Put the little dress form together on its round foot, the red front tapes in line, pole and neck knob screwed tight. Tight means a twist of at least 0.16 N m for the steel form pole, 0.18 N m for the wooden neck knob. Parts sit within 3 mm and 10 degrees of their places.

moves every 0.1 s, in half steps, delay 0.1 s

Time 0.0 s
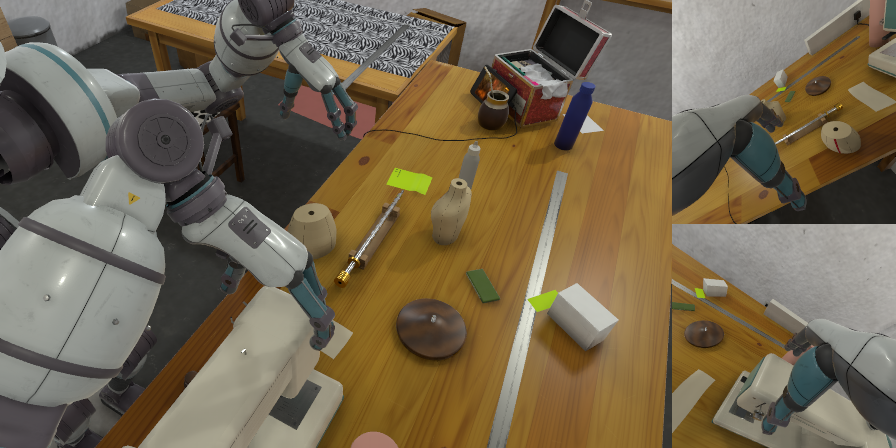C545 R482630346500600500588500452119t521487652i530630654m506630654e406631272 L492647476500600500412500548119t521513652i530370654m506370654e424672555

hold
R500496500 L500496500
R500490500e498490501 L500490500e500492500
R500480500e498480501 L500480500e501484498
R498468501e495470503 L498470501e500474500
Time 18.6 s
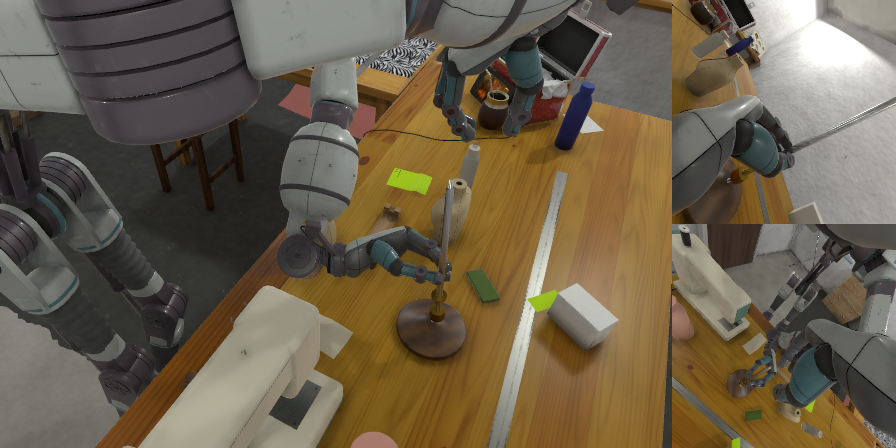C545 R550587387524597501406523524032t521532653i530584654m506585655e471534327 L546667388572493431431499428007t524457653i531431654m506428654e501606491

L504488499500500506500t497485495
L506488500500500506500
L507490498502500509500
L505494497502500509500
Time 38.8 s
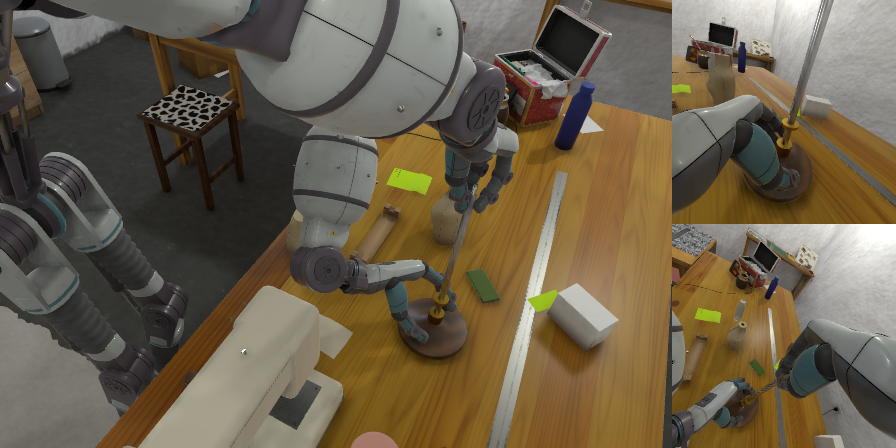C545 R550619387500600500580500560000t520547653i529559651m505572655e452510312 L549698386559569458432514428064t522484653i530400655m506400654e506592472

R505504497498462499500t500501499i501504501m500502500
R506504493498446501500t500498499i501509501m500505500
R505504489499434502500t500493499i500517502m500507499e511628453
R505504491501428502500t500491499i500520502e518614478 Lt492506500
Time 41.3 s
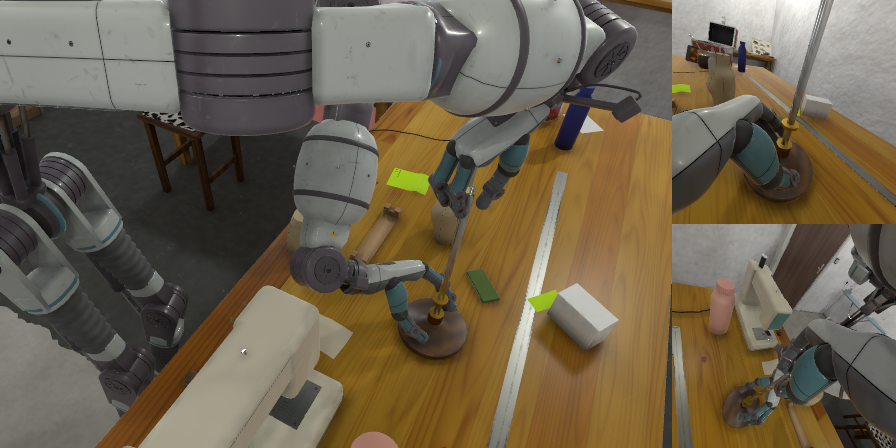C545 R552619386500600500404500472016t521540653i530576655m505575655e482548348 L549698386558569458432514428064t522484653i530400655m506399654e506592472

R502502499500508500500t500504500i500495500m500494500
R502502499500512500500t500504500i500495500m500494500
R502502499500526500500t500505500i500495500m500494500e498504493
R501504498502546501500t501500500i500495500m501499499 Lm499500501
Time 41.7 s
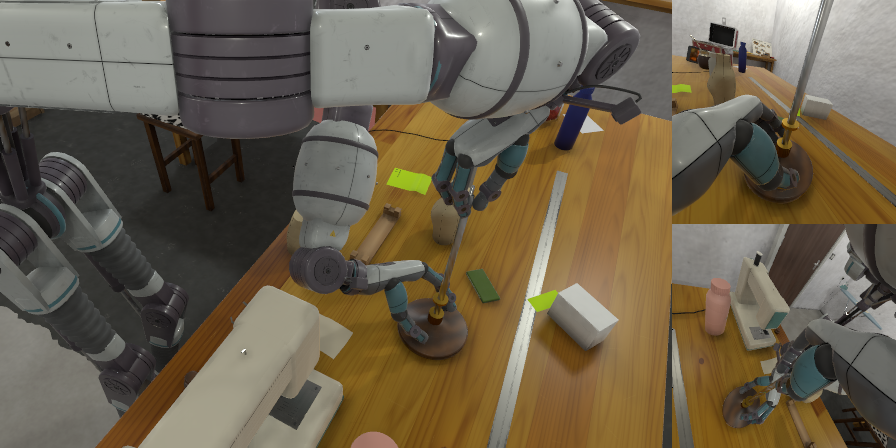C545 R552619386500600500402500480005t521544653i530570655m505569655e481549347 L549698386559569458432514428064t522484653i530400655m506399654e506592472

R501504498502574501500t500501500i500498500m501498499e491512464
R499504496502596501500t501509497i500496498m501496498
R500502494502606501500t501517494i500492496m500493497e471504415 Lm499500500
R499502496502608501500t502522492i499489495m500491496
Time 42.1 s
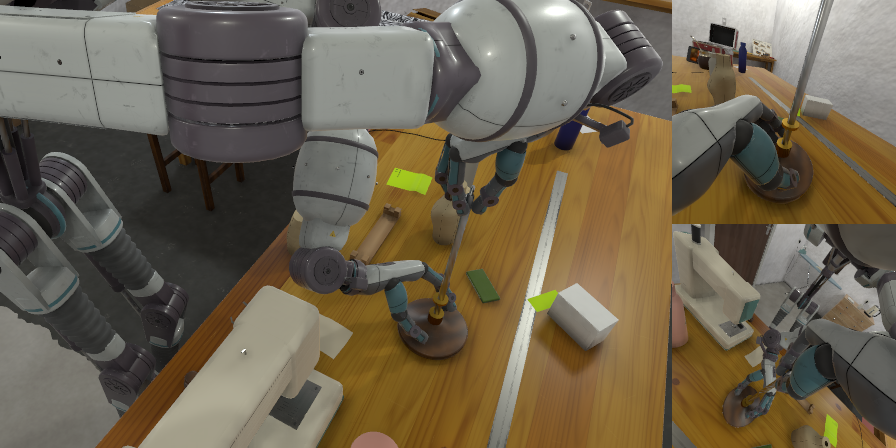C545 R551620386501600499407501536001t521546653i530566654m506568655e478551336 L549698386559569458432514428064t522484653i530400655m506400655e506592472

R499500498502608499500e450490389
R498500499504608499500
R500498500504608499500e433472388
R502498501505608497500i500491496 Lt492506500
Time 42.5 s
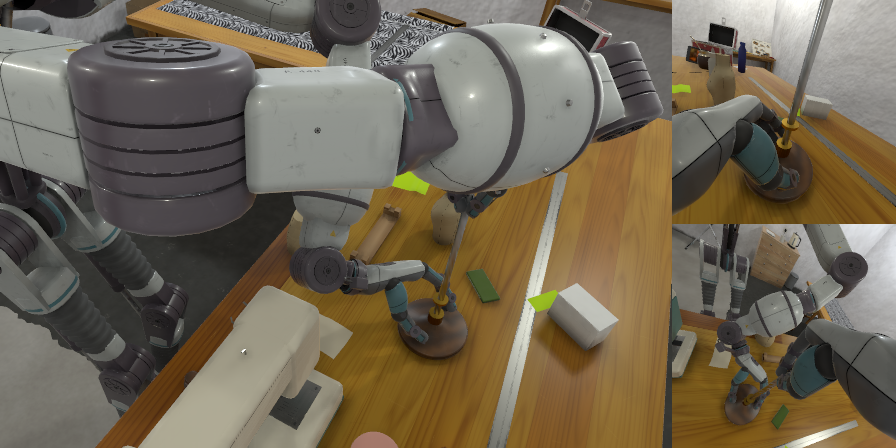C545 R550620386500600498458502591000t521548652i529564653m505567655e467548315 L549698386559569458432514428064t522484653i530400655m506399654e506592472

R501498502503604497500e432446415
R503498503503600497500 Lm499501501
R505496504505592497500e451414466 L500516500t492507499
R505496505505582495500
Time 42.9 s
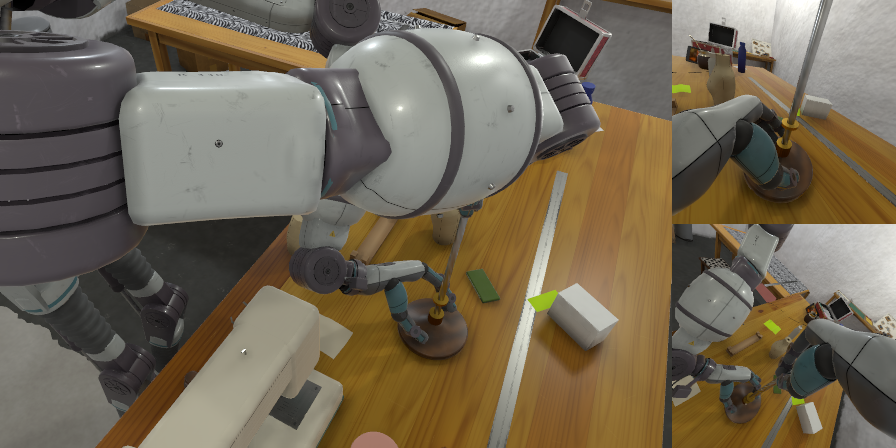C545 R550620386499600498523503597000t521550652i530561652m505567655e458539304 L549698386559569458432514428063t522483653i530400655m506399655e506592472

R505496505501576496500
R505496504501566498500 Lm499502500
R507496504501554498500e494392567
R506496502501532498500e497434547
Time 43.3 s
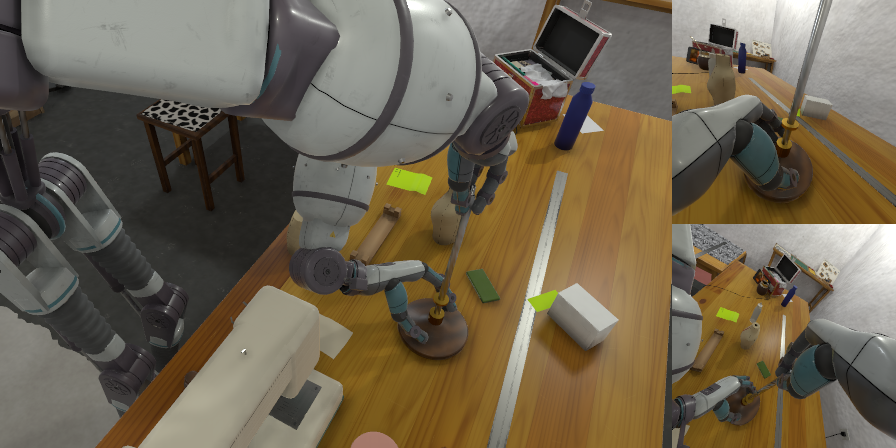C545 R550620387499600500571501570000t521549652i530562652m505567655e453516308 L549698386559569459432515428064t522484653i530400655m506399655e506592472

hold
hold
hold
R506496502e499504496
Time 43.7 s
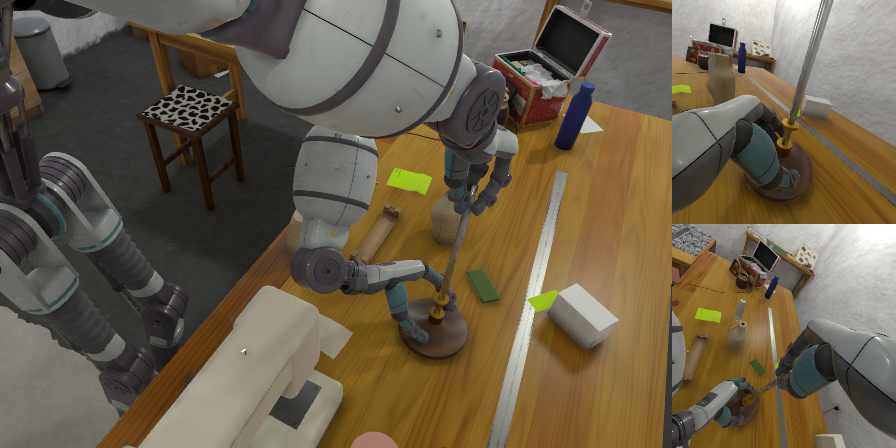C545 R550620387500600500580500559000t521549652i530562652m505568655e452507314 L549698386559569459432515428064t522484653i530400655m506399655e506592472

Rt502511496i499499499m501496497e499514487
R506496502500496500500t501498499i500509501m500505499 Lt492506500
R506498500500492500500t501489501i500516503m500508499 Lm499501500
R506498500500474500500t501487501i500517503m500510500 Lm499501499
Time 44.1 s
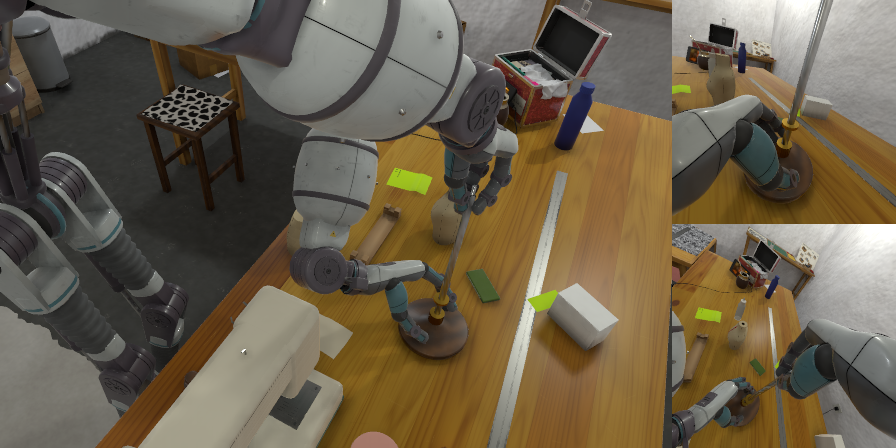C545 R550620388500600500579500561001t521546652i530566652m505571654e452511311 L549698386559569458432515428064t522484653i530400655m506399655e506592472

R503504497498456499500t500489501m501508500
R501508490499442502500t500496500i500503500m501504500
R503504490501434502500e513624462
R502506492501428502500t500501500e522606489 Lm499502500
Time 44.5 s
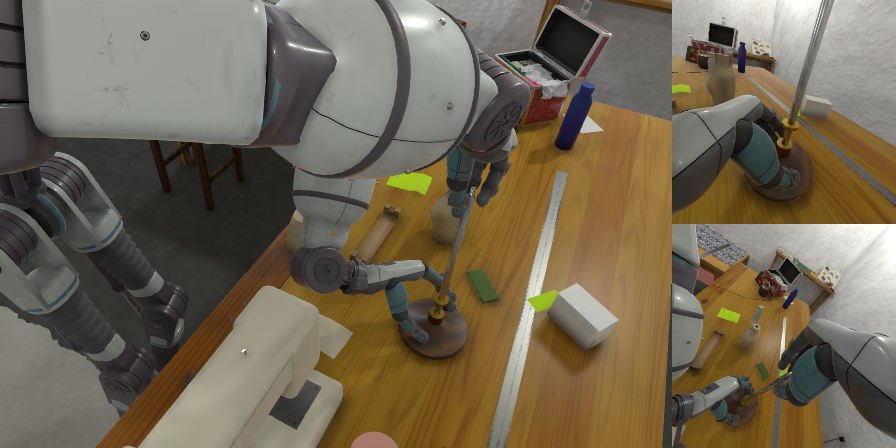C545 R551619388501600499560501580024t522535653i530580655m506579654e453528301 L549698386559569458432514428064t523484653i530400655m506399654e506592472

R503504497501418502500e535590518
R502504499499408502500 Lt491507499
R502506499499398502500t500501500e562560569
R503506497499392504500
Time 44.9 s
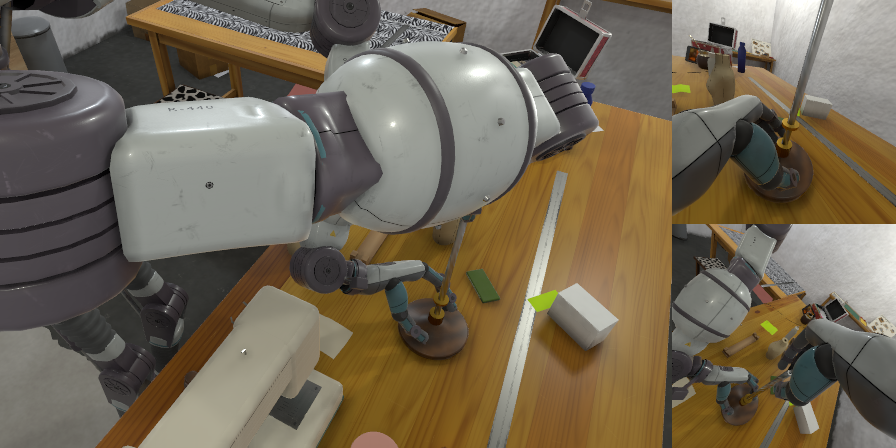C545 R550619386501600500498500600023t522536653i530579655m506579654e462550307 L549698386559569458432514428064t522484653i530400655m506399654e506592472

R505504497499390504500e572528609 Lm499503500
R504504499499390504500
R504502501497390503500e561496625
R504502501495390503500e552486622
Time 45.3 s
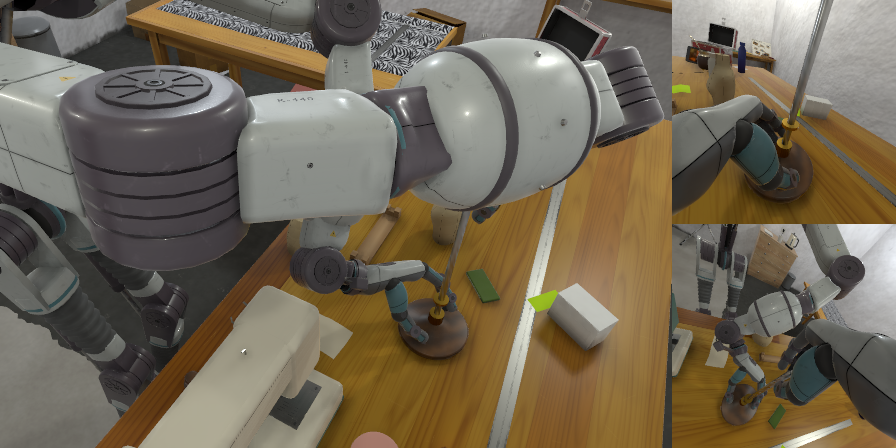C545 R551620385502600501435500576022t522537653i530579655m506579654e472555322 L549698386559569458432514428064t522484653i530400655m506399654e506592472

R506498502495390503500
R504502501495390503500e530486589 Lm500503501
R504502501495406503500
R504498499496428501500e507470541
